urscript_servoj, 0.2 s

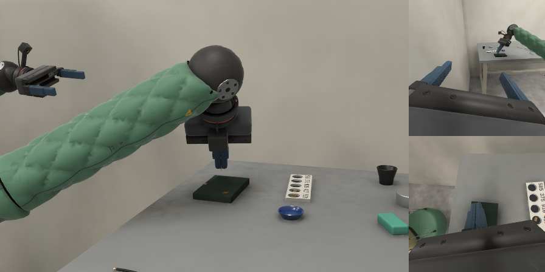R joints 8 18 23 102 48 -100 119, 686 -496 868, 36 45 -82, 78 -62 0, 0. L joints -9 20 -16 128 70 -40 117, 574 38 988, 54 -84 -7, -82 -50 -26, 110. Torso joints 811. Camera 206 -1166 1093, 54 81 -21, 83 -56 -3
servoj([0.1328, 0.3100, 0.4078, 1.7798, 0.8406, -1.7521, 2.0841]) # right
rq_move(255) # right
servoj([-0.1535, 0.3485, -0.2816, 2.2302, 1.2280, -0.6946, 2.0443]) # left
rq_move(0) # left
set_torso([0.811])

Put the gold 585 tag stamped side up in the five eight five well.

servoj([0.1612, 0.2845, 0.4258, 1.7611, 0.7681, -1.6944, 2.1718]) # right
